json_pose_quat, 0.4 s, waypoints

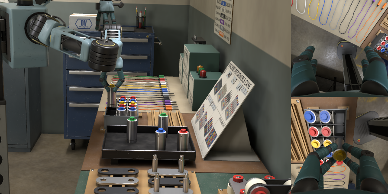R 343 -207 151, 0 0 -100, -90 43 0, 10, tips 19 -12 130, 19 14 130, -19 14 131, -19 -13 131. L 465 173 337, 0 0 -100, 0 -100 0, 112, tips 19 66 131, 19 -66 131, -19 -66 131, -19 66 131. Base. Camera -364 -1911 603, 43 86 -26, 90 -44 3
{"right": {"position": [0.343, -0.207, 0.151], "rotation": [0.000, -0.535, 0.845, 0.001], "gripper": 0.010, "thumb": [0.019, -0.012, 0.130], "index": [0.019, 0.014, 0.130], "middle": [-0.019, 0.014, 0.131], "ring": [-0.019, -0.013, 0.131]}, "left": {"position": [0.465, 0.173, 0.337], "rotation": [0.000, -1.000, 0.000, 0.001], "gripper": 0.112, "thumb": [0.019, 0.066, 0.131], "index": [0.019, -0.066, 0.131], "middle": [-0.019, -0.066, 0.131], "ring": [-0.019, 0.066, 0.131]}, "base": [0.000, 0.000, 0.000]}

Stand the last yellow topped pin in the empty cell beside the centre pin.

{"right": {"position": [0.344, -0.206, 0.130], "gripper": 0.000, "thumb": [0.018, -0.001, 0.126], "index": [0.019, -0.003, 0.123], "middle": [-0.019, -0.005, 0.122], "ring": [-0.019, 0.004, 0.123]}, "left": {"position": [0.464, 0.173, 0.337]}}
